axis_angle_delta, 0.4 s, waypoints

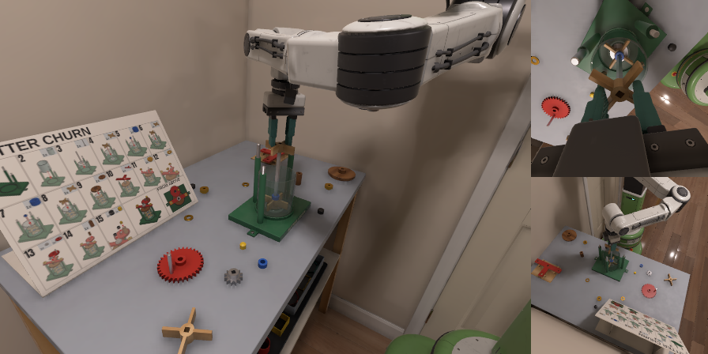R 672 129 233, 0 0 -100, -69 -72 0, 35. Base. Camera 359 724 472, 45 -76 -46, -84 -53 6

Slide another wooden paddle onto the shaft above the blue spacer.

position: 0.0 0.0 -0.9; rotation: 0.04 -0.16 -0.99 0.5; gripper: 2.5
base: 0.0 -0.1 0.0
